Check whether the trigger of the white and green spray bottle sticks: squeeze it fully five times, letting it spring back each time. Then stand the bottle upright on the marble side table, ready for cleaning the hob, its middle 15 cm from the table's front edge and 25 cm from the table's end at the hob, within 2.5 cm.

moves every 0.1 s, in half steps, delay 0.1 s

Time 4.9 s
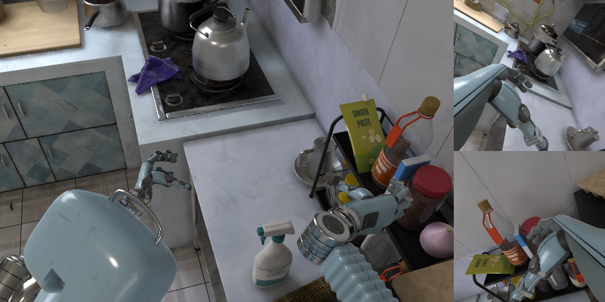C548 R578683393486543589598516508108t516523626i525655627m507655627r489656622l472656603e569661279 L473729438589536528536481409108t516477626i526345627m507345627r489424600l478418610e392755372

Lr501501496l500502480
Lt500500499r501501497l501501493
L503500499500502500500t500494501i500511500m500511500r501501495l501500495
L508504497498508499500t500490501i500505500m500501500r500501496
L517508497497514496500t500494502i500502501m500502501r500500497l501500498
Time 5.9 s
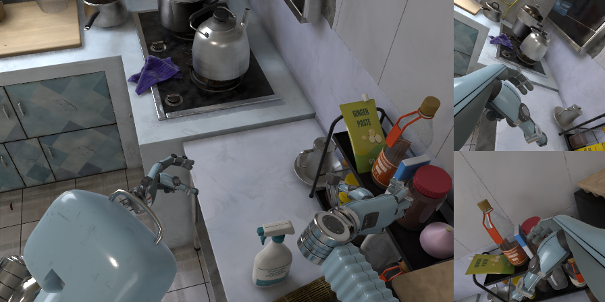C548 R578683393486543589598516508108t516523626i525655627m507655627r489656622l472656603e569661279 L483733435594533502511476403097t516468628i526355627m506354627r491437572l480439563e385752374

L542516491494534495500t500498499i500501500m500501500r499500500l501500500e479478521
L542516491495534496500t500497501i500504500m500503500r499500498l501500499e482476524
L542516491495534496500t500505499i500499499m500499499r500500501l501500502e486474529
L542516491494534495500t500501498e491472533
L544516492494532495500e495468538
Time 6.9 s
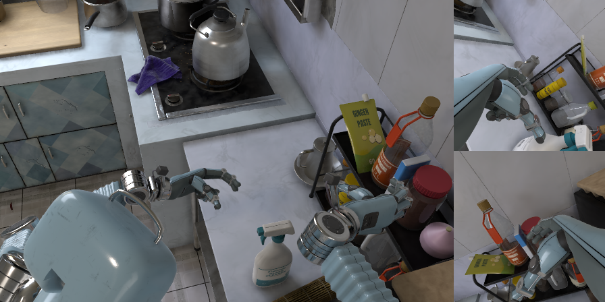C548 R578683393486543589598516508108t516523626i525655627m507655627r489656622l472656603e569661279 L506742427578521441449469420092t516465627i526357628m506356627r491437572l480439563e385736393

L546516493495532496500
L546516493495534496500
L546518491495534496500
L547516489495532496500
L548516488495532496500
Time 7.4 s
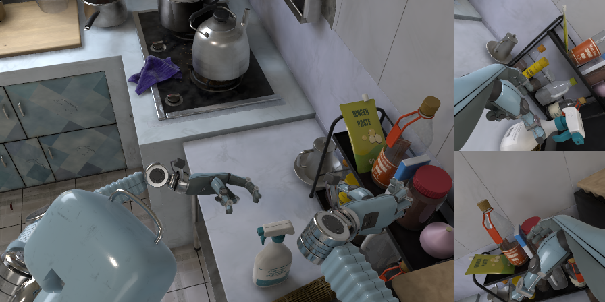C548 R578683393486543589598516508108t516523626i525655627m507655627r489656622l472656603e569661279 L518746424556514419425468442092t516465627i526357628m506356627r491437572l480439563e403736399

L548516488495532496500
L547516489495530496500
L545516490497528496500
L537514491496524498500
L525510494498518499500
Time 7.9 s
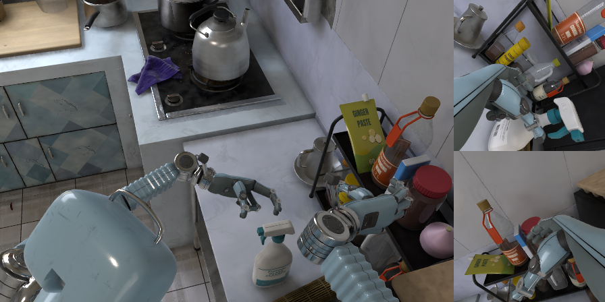C548 R578683393486543589598516508108t516523626i525655627m507655627r489656622l472656603e569661279 L529750421532508406410470467092t516465627i526357628m506356627r491437572l480439563e425732401

L512506497500510500500
hold
L500502500500500500500
R498498499
hold
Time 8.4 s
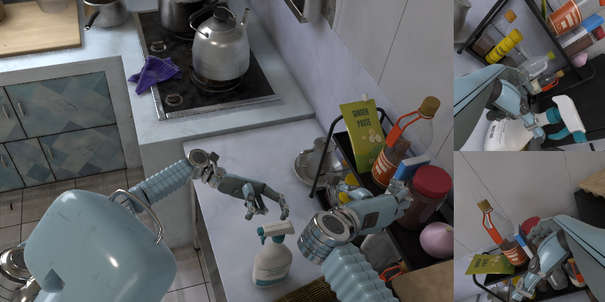C548 R578683393486543589598516508108t516523626i525655627m507655627r489656622l472656603e569661279 L532751419523506403407471476092t516465627i526357628m506356627r491437572l480439563e437726401

L501498494t500497500i500504500m500505500
L501500480
L501502465t500500499i500500499m500501500
L505502453t500497500i500502500m500502500r500500499l500500499
L507502448t500499500i500501500m500501500r499500500l501500500
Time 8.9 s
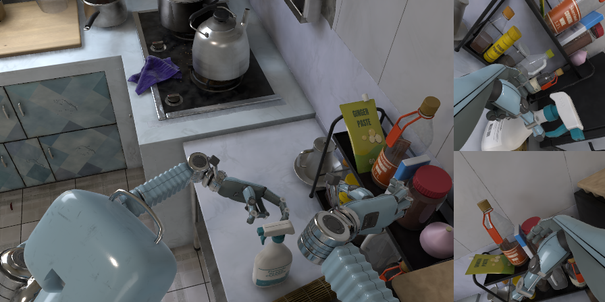C548 R578683393486543589598516508108t516523626i525655627m507655627r489656622l472656603e569661279 L533752414523507403408471476086t516462627i526359627m506360627r491437572l480439563e431732399

L507502452
L507502459l501500501e481516493
L508502466
L505500476
L502500487
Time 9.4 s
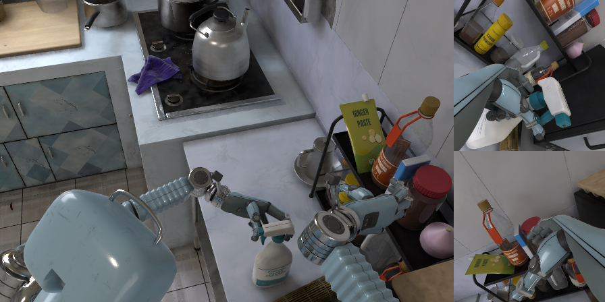C548 R578683393486543589598516508108t516523626i525655627m507655627r489656622l472656603e569661279 L535752402523507403408471476084t516461627i526361627m506361627r490437572l479439563e426736396

hold
hold
hold
L496498498
L492500498
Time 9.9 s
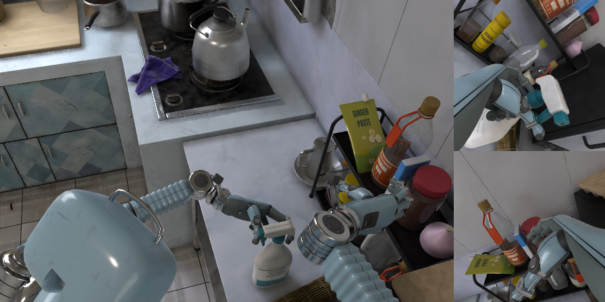C548 R578683393486543589598516508108t516523626i525655627m507655627r489656622l472656603e569661279 L535752401523507403407471476084t516461627i526361627m506361627r490437572l479439563e426737396

L490500497
hold
L496500498
L498500499
hold
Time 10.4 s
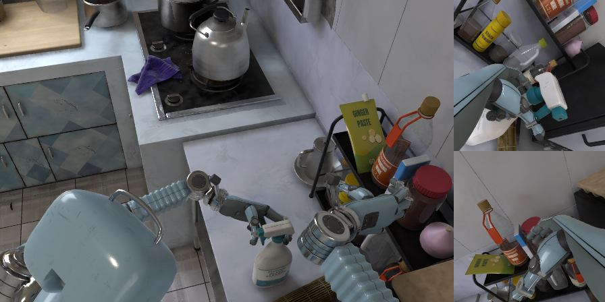C548 R578683393486543589598516508108t516523626i525655627m507655627r489656622l472656603e569661279 L534752401523507403408471476084t516461627i526361627m506361627r490437572l479439563e424737396

hold
L506498501t500495500i500505500m500505500
L512498503
L510498503501498498500t500495500i500505500m501505500
Lt500501500i500505500m501505500
L502502501502500496500i500505500m501500500
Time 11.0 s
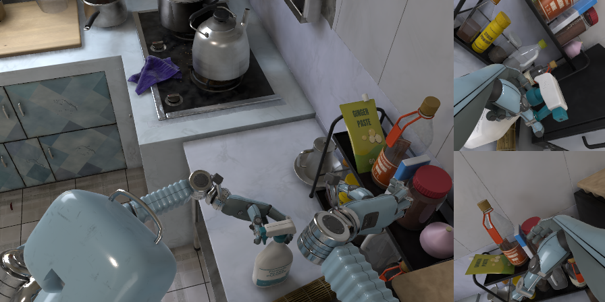C548 R578683393486543589598516508108t516523626i525655627m507655627r489656622l472656603e569661279 L536752401524507403407472475073t517456628i526366627m507365627r490437572l479439563e426737396

L505502503i500505500
L506502501500500496500i500505500
L506504501501500494500i500505500m499499500
L504504502503500495500i500505500
L502500501502500496500i500505500
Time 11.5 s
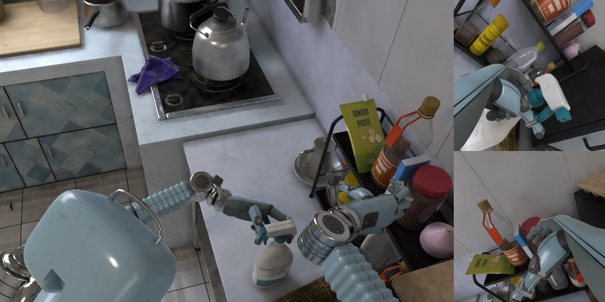C548 R578683393486543589598516508108t516523626i525655627m507655627r489656622l472656603e569661279 L537753402524507403406476475073t517459627i526374627m507365627r490437572l479439563e428738395

L502500501i500501500m500501500
Lt499493501i500503500m500505500r500500497l501500498
Lt500486501i499507500m500509500r500501496l501500496
Lt500482501i499510500m500511500
Li499511500r500500496l501500496
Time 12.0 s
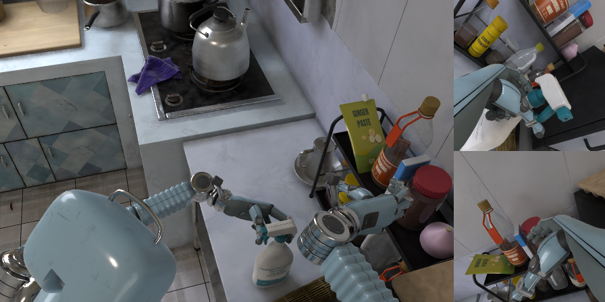C548 R578683393486543589598516508108t516523626i525655627m507655627r489656622l472656603e569661279 L537753402524507403406477475064t517454628i525376627m506372627r490438569l479439560e429738395

Lt500484500i499515498m500510499r500500496l501500497
Lt501485500i499515498m500510499r500500496l501500497
Lt501485499i499515498m500510499r500500496l500500497
Lt501485499i499515498m500509499r500500496l500500497
Lr500500496l500500497
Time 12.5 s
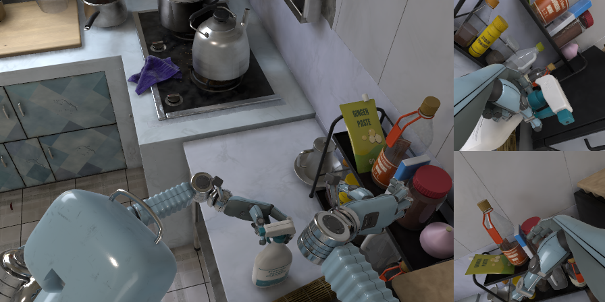C548 R578683393486543589598516508108t516523626i525655627m507655627r489656622l472656603e569661279 L537753402524507403406477475051t516447628i525382627m507378627r491439564l479439555e429738395

Ll500499497
Lt502485499r499499498
hold
hold
L498496499r500498498l501500499
hold
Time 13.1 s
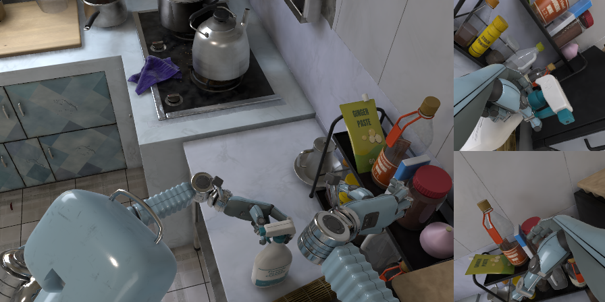C548 R578683393486543589598516508108t516523626i525655627m507655627r489656622l472656603e569661279 L537753402524507403406477475050t516447628i525382627m507378627r491438560l478438552e428738395

hold
L498494499499500502500t501488500i500511499m499507499r499499499
L498494499498500504500t501496500i500504500m500503500r499500500
L498494499498500504500t500501500i500499500m500499500r500501501l500500501
L495494497499500506500t501503500i500498500m500497500
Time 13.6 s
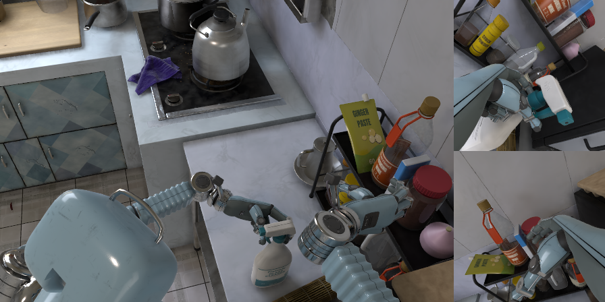C548 R578683393486543589598516508108t516523626i525655627m507655627r489656622l472656603e569661279 L537752402524506403407475475055t515449628i525379628m507375627r490437559l478438551e428737395

L492494498499500506500t501504500i500497500m500497500
L489494499497500505500t502513499i500485499m500488499r500500502l501502503
Lt502513499i500483499m500488499r500500508l501500504
Lt503512499i500485499m500490499l502501507
Lt502507499i500497500m500498500l501500504
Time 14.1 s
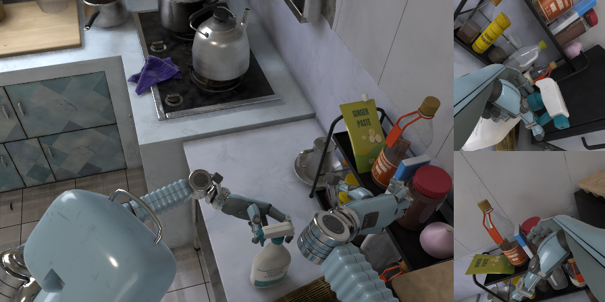C548 R578683393486543589598516508108t516523626i525655627m507655627r489656622l472656603e569661279 L535751402524506403408471475086t516463627i525361627m507361627r491438564l479439555e426737396

Li500503501m500502501r500500503l500499503
Lt501500500m500503501r500500503l500500502
Lt500499500
L499502497t500497501r499499502l501500502
Lr499499502l501500502
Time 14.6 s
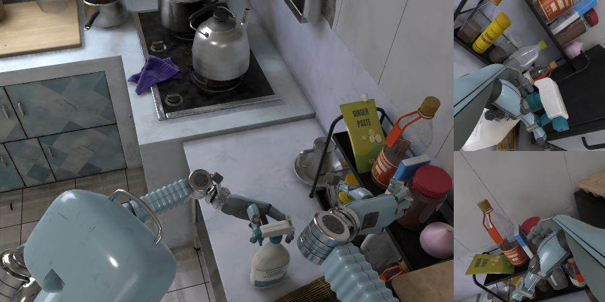C548 R578683393486543589598516508108t516523626i525655627m507655627r489656622l472656603e569661279 L535752402524506403408471475089t517467626i525361628m507362628r491438570l479439561e426737396

Lt499497501
Lt499496500
L500502500
Lt499496500
L498502499t498497500
L495502497t498497500
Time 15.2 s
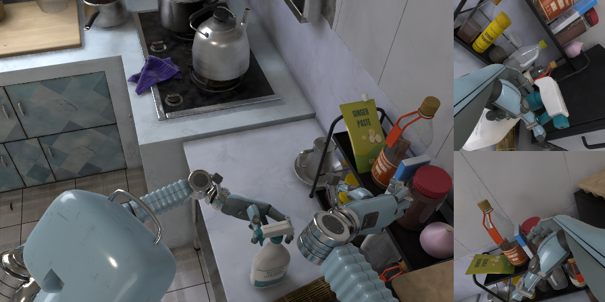C548 R578683393486543589598516508108t516523626i525655627m507655627r489656622l472656603e569661279 L535752402524506403408471476085t517463627i525362628m507362628r490437572l479439562e426737396

L493502497
L495502497t498498500
L496500498
Lt499500500
L498500499t499501500
hold
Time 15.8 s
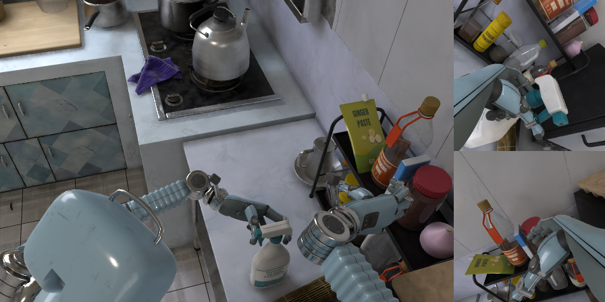C548 R578683393486543589598516508108t516523626i525655627m507655627r489656622l472656603e569661279 L534752401524506403408471475083t515461627i525362628m507362628r490437572l479439562e424738396

Lt500501500
Lt501495500i500504499m500505499
L500496500501496498500m500505500
Lt501500500i501504500m500505500
L500500500501498498500i501505500m500505500
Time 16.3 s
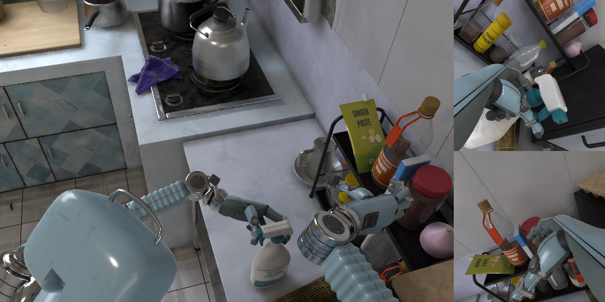C548 R578683393486543589598516508108t516523626i525655627m507655627r489656622l472656603e569661279 L534752401525506404408471474075t516457627i525365627m507366627r490437572l479439562e423738396

L502500501i500505500m500505500
L504500502502500496500i500505500m500505500
L506500501503500495500i500505500m500505500
L506502501501500494500i500505500m500501500
L506502501501500494500i500505500m500499500
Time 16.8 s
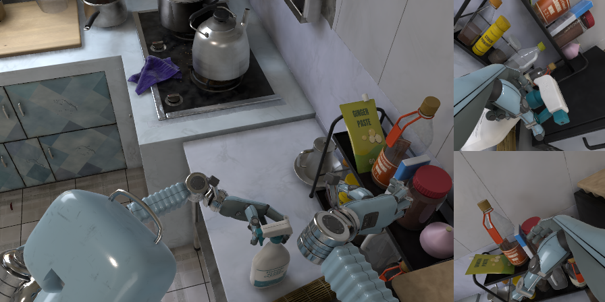C548 R578683393486543589598516508108t516523626i525655627m507655627r489656622l472656603e569661279 L535752401526507404407475473072t516461627i526373627m507372627r490437572l479439562e424739395

L504504502502500496500i500505500
L504504502501500498500i500505500
L502500501501500498500i500501500
Lt500494501i499503500m500504500r500500498l501500499
Lt500487502i499506500m500508500r500500496l501500497
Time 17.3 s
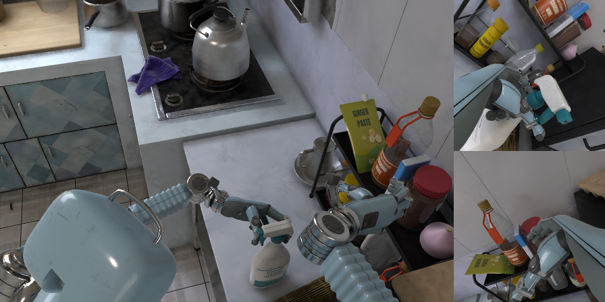C548 R578683393486543589598516508108t516523626i525655627m507655627r489656622l472656603e569661279 L535752402526507404406478473070t517462627i526377627m507372627r490437571l479439562e426739394

Lt500482502i499511500m500511499
Li499511499r500500496l501500497
Lt500485500i499513498m500510498r500500496l501500497
Lt501486500i499513499m500510499r500500496l501500497
Lt501486500i499513499m499510499r500500496l500500497
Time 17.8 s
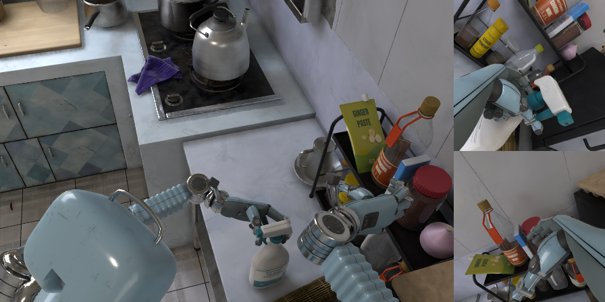C548 R578683393486543589598516508108t516523626i525655627m507655627r489656622l472656603e569661279 L535752402526507404406478473053t515451629i525383627m507380627r491438565l480438557e426739394

Lt502485500i499513499m499510499r500500496l500500497
Lr499500496l500500497
Lr499500497l500500497
hold
L500500500r500499498l500499498
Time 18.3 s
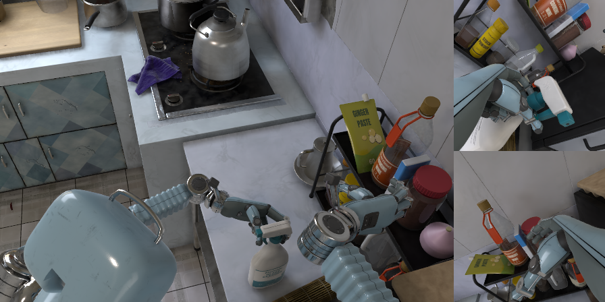C548 R578683393486543589598516508108t516523626i525655627m507655627r489656622l472656603e569661279 L535752402526507404406478473051t516450629i526384627m506381627r490438560l478438552e426739394

Lt501491500i499508499m500506499r500499499
L500498500498500504500t500498500i500501500m500501500r500500501l500500501
L498498499499500506500t500502500i500498500m500498500
L496496498499500506500t500503500i500496500m500496500
L494498499498500508500t500505500i500491500m500490500r500500502l501501501
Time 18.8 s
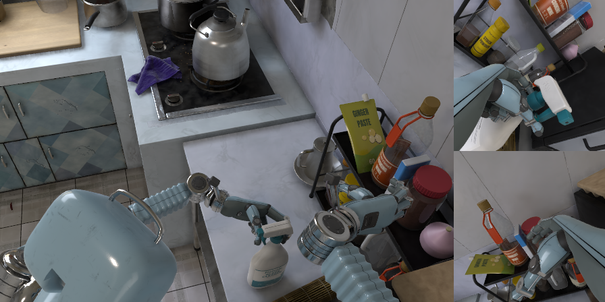C548 R578683393486543589598516508108t516523626i525655627m507655627r489656622l472656603e569661279 L535752402526507404407475473063t515457628i526379628m507376627r491438561l478438553e425739395

L492498498498500508500t501511498i500480499m500482499r500500505l501500502
L492498498497500505500t501511498i499480498m500482499r500500505l502502505
Lt501510497i500490499m500492499r500501504l501501504
Lt501506498i500501500m500501500r500500503
Lt501503499r500500503l501500502
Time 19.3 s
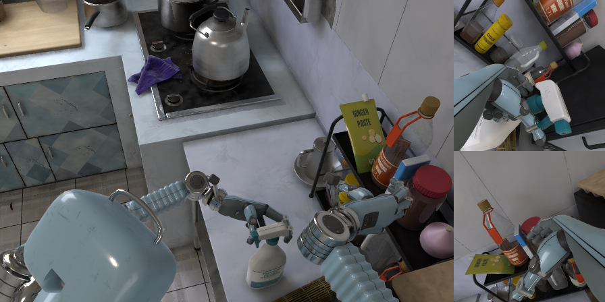C548 R578683393486543589598516508108t516523626i525655627m507655627r489656622l472656603e569661279 L534752401526506404408471474093t516469626i526360627m507359627r491439567l479440558e423738396

Ll501500502
L498500499r500499502l501500502
L496500498t500501500m500501500r500499502l500500502
L493500497t500499500l500500502
L490500497r499499502l501500502
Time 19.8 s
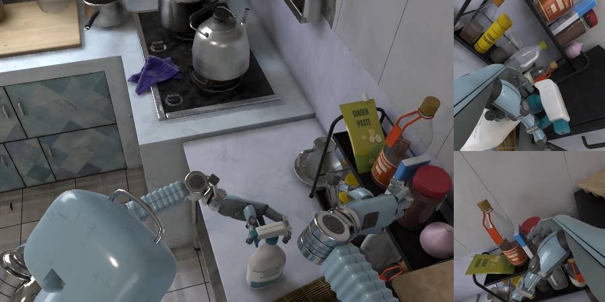C548 R578683393486543589598516508108t516523626i525655627m507655627r489656622l472656603e569661279 L533751401525506404408471474092t517471626i526362627m507362627r491438570l479440561e422738396

L492500498t500498500
Lt500498500
Lt500495500
Lt499493501
hold
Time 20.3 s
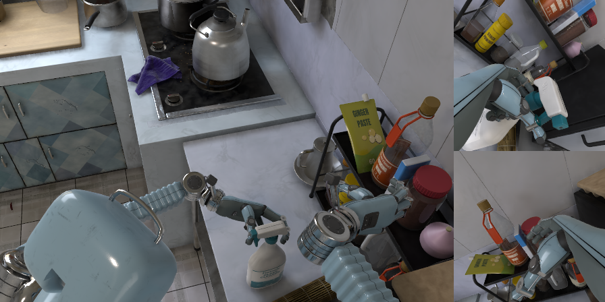C548 R578683393486543589598516508108t516523626i525655627m507655627r489656622l472656603e569661279 L532751401526506404408471474085t517464627i526362627m507362627r490438572l480440562e421739395

Lt499496500
L496500498
L495500497t499497500
L492502498
L494502499
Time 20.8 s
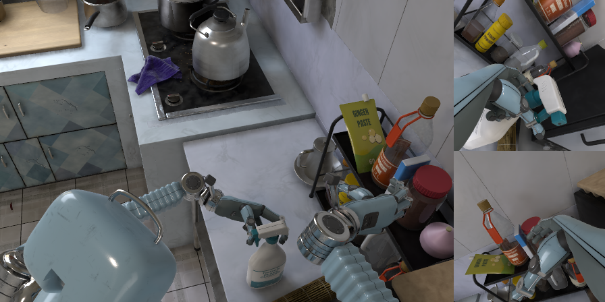C548 R578683393486543589598516508108t516523626i525655627m507655627r489656622l472656603e569661279 L531751401526506404408471474081t516460627i526362627m507362627r490437572l480440562e420739395

Lt499500500
L499500497t499501500
hold
Lt499501500
Lt500495500i500506500m500505500
L501498503
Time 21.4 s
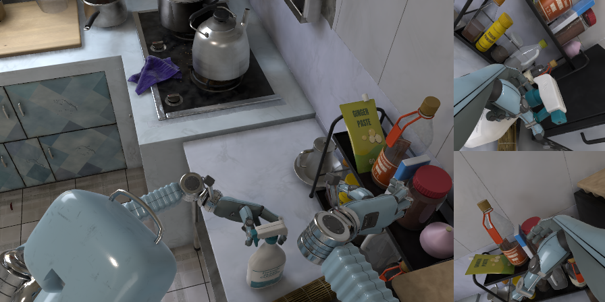C548 R578683393486543589598516508108t516523626i525655627m507655627r489656622l472656603e569661279 L530752400526506404408471474082t515460627i526362627m507362627r490438572l480440562e420739395

L503498504501496498500t501499500i500506500m500505500
Lt500503500i500506500m500505500
L501500503501500498500i500506500m500500501
L503500504502500496500t500501500i500506500m500499500
L505502503501500494500i500506500
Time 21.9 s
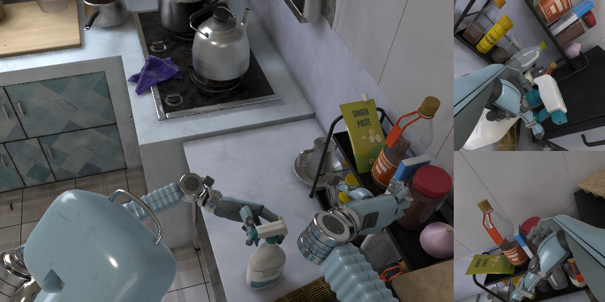C548 R578683393486543589598516508108t516523626i525655627m507655627r489656622l472656603e569661279 L531751401527507404408473472074t516460627i526373627m507368628r490438572l480440562e420740395

L506504501502502492500i500505501
L506504501503502493500t500497500i500502500m500502500
L505502503503500495500t499490501i499504500m500507500r500500497l500500498
L504502502500500496500t499483502i499508500m500511500r500500496l501500496
Lt499483501i499510499m500510499
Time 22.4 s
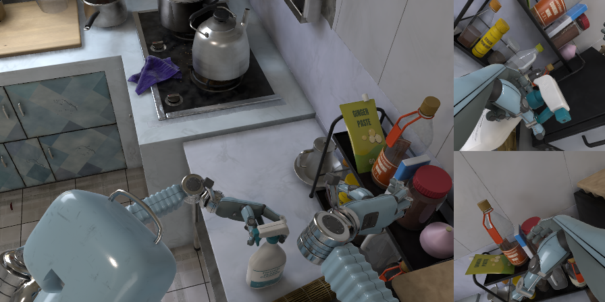C548 R578683393486543589598516508108t516523626i525655627m507655627r489656622l472656603e569661279 L532752402527507404406479473068t517458628i525376627m507371627r490438570l479439561e422741393

Lt500483500i499514499m500509499r500500496l501500496
Lt500485500i499514499m500509499r500500496l501500497
Lt500485499i499515498m500510499r500500496l501500497
Lt501485499i499515498m500510499r500500496l500500497
Lt501485499i499515498r500500496l500500497
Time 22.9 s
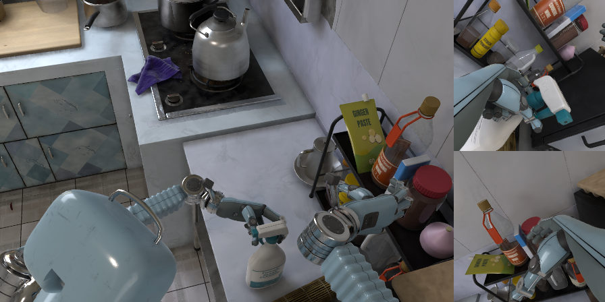C548 R578683393486543589598516508108t516523626i525655627m507655627r489656622l472656603e569661279 L532752401526506404406480473052t515449628i525381627m507379627r491438564l480439556e423741393

Lt501488500i499511499m500506499r500500498
L500500500501500503500t500496501i500504500m500502500r500500501l501500501
L500498500500500504500t500501500i500499500m500499500r500500502
L498496499498500508500t500503500i500497500m500497500r500500502
L496496500497500510500t500503500i499496500m500496500
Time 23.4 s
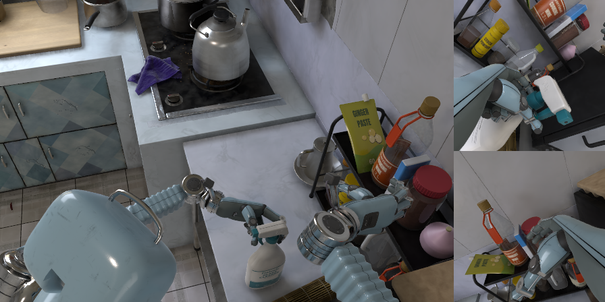C548 R578683393486543589598516508108t516523626i525655627m507655627r489656622l472656603e569661279 L532752401526507404406477473059t515453628i526378628m507376627r491439563l479439555e422740394

L494498499496500509500t501511499i499484499m499485499r499499504l500500502
L492498498497500507500t501511499i499482499m499484499r499499504l500499504
L494498499t502510498r499499504
Lt501506499i500497500m500498500r500499504l501500502
Li500503501m500503501l501500502
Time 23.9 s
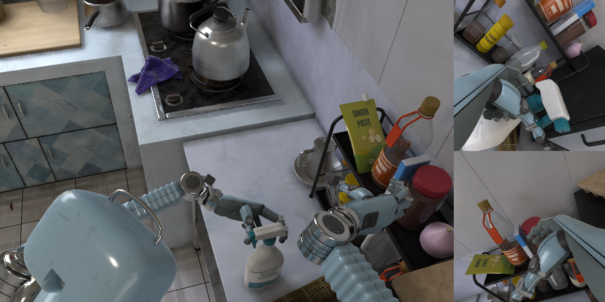C548 R578683393486543589598516508108t516523626i525655627m507655627r489656622l472656603e569661279 L531751401526506404408471473092t516466626i525358627m507358626r491438568l479438559e420739395

Lm500504501r500499502
Lt500495500r500499502l501500502
Lt500492501
L498500499t500498501i501504500m500505500l501501502
L491500496502498501500t499503500
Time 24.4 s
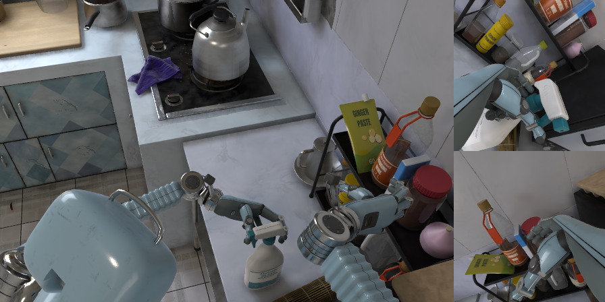C548 R578683393486543589598516508108t516523626i525655627m507655627r489656622l472656603e569661279 L531751401526506404408471473085t517463627i525362628m507362627r491437572l479439562e420739395

L487500494501496498500i500504500m500505500
L491500496t500502499i500504500m500505500
L498500499502498496500i500505500m500505500
L504502502503500495500i500504500m500505500
L504502500501502494500i500505500m500505500
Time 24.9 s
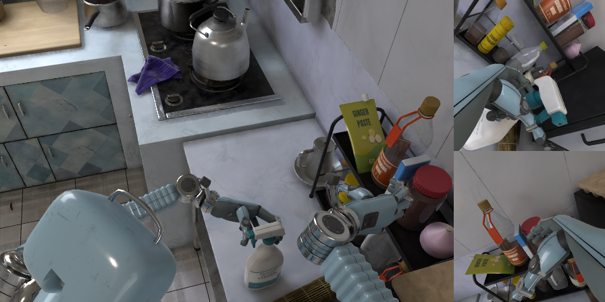C548 R578683393486543589598516508108t516523626i525655627m507655627r489656622l472656603e569661279 L529751401528507404408473471080t516467626i526369628m506370627r491437572l480439563e417741394

L504502500502502492500i500505500m500505500
L505502503502502492500i500505500m500505500
L504502502503502495500i500505500m500505500
L502500501503500495500i500505500m500505500
L502500501i500505500m500505500
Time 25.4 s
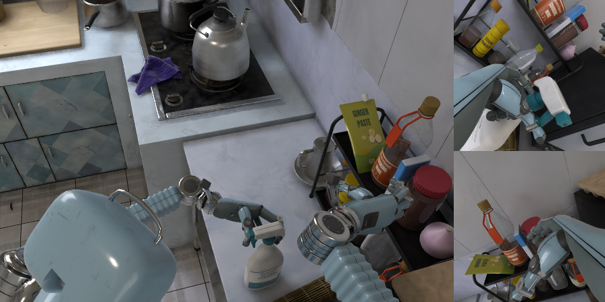C548 R578683393486543589598516508108t516523626i525655627m507655627r489656622l472656603e569661279 L530752401527507404406479472073t516466626i526376628m506377627r491437572l480439563e420742393

Li500505500m500499500
Li500505500
Li500505500
Lt500497501i500502500m500503500r499500499
Lt500490502i499505499m500507499r499500496l500500497
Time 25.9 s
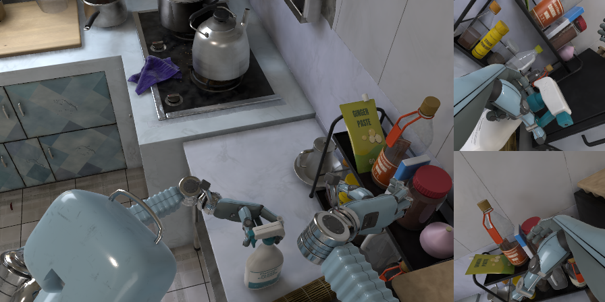C548 R578683393486543589598516508108t516523626i525655627m507655627r489656622l472656603e569661279 L531752401527507404406481472070t517467626i526383628m506378628r491437572l480439563e420742392

Lt500484503i499509499m500511498r500501496l501500496
Lt500483502i499510498m500510498r500500496
Li499510498m500510498r500500496l501500496
Lt501488501i499510499r500500496
Lt501486501i499513499m500512498r500500496l501500497
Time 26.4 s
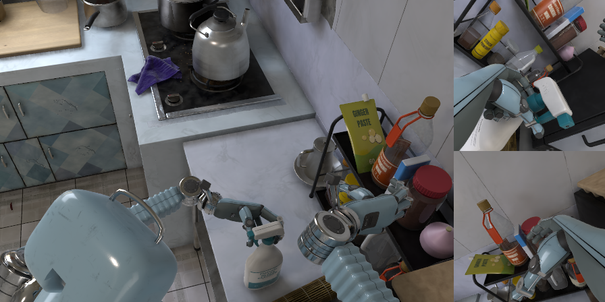C548 R578683393486543589598516508108t516523626i525655627m507655627r489656622l472656603e569661279 L531752401527507404406481472056t516457628i526386627m507384627r491438566l479439557e421742392

Li499513499r500500496l500500497
Lt501486500i499513498m499512498r499500496l500500497
Lm499511498r499500496l500500497
hold
Lt502486501r500499498l500499498
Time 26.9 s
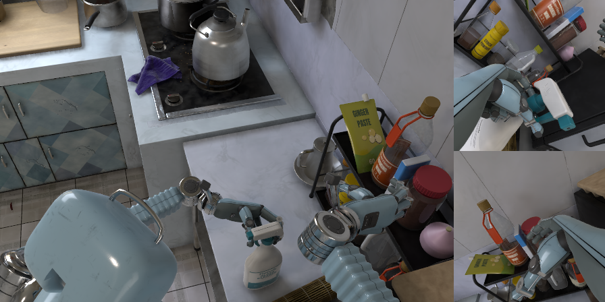C548 R578683393486543589598516508108t516523626i525655627m507655627r489656622l472656603e569661279 L531752401528507404406481472052t515456628i526388627m507386627r491439560l479439552e421742392

hold
hold
L498498499498500504500t502491501i499508499m500508499
L498496499498500508500t500497500i500502500m500502500
L496496498497500510500t500501500i500499500m500499500
L495494497497500510500t500503500i500497500m500497500
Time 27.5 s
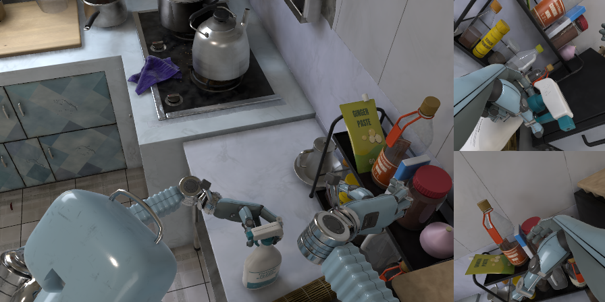C548 R578683393486543589598516508108t516523626i525655627m507655627r489656622l472656603e569661279 L531752401527507404407478472055t514457628i526387628m507384628r491438559l478438552e420741393

L492494498497500510500t501504500i500496500m500496500r500500501l500500501
L492496498496500509500t502509501i500477500m499481500r500502504l500499503
L495496497t503514498i500474498m499478498r500500508l501501507e490490511
L496498498t503515496i499481498r500499506l501501504e496492509
Lt501509496i499497499m500496499r500499504l502503505e500498504
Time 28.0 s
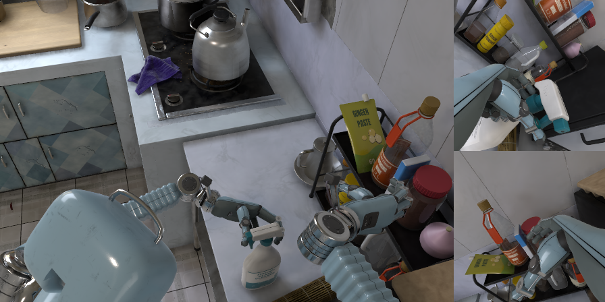C548 R578683393486543589598516508108t516523626i525655627m507655627r489656622l472656603e569661279 L529751400527506404408471472096t516472627i527360627m506361627r491439565l478438557e417739395

Lt500497502i499504501m501503501r500500503l501501504
Lt499491504l501501504
Lt500485502r499500503
L496500500t500487500m500501500r499499502l501499502
L487500500500496500500
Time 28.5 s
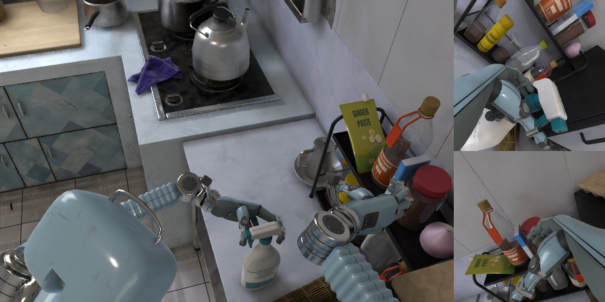C548 R578683393486543589598516508108t516523626i525655627m507655627r489656622l472656603e569661279 L529751400527506404408471473089t516467627i526362628m507361627r491438570l479440562e417740396

L482500500502494501500t500494500r500499501
L488502501t499496500
hold
Lt500501500
Lt500502500
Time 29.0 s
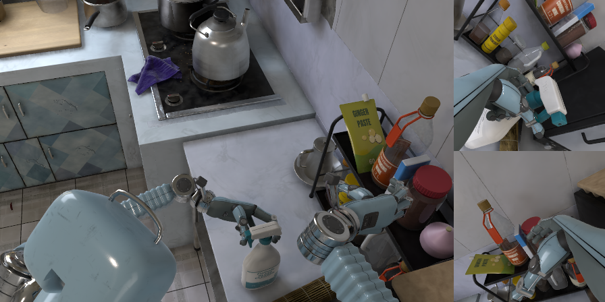C548 R578683393486543589598516508108t516523626i525655627m507655627r489656622l472656603e569661279 L527751401529507405409471470081t516459627i526362628m507362627r491437572l480439563e413740395

Lt500499500i500504500m500505500
Lt500499500
L500500500499500497500t500501500i500504500m500505500
L502500501t500501500i500505500m500505500
L502500501502500496500m500505500
L503500499503502495500i500505500m500505500
